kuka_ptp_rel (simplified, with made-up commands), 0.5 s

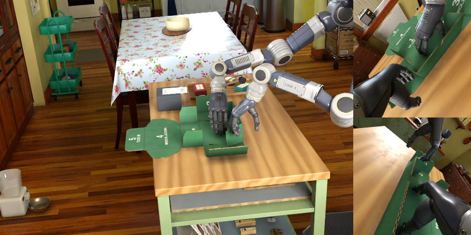R joints 1 60 -42 28 74 -69 -77, 612 -4 15, 1 3 -100, 9 100 3, 96, tips 15 -12 123, 21 105 124, 4 107 125, -12 106 121, -28 104 102. L joints 39 52 -68 86 42 -81 18, 537 167 76, -22 6 -97, -94 26 23, 51, tips 15 -13 124, 21 -79 125, 4 -80 125, -12 -81 121, -28 -83 109. Torso joints 666. Base. Camera 778 1797 866, 1 -91 -40, -100 2 -7

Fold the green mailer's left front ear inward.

R: PTP_REL {A1 0.05, A2 -0.06, A3 -0.04, A4 0.22, A5 -0.06, A6 -0.01, A7 0.15}
R: GRIP(88.5)
L: PTP_REL {A1 -8.15, A2 -0.82, A3 -1.49, A4 1.39, A5 -5.25, A6 -3.11, A7 14.78}
L: GRIP(52.5)
L: SET_index({index_x 0.3, index_y -2.3, index_z -0.1})
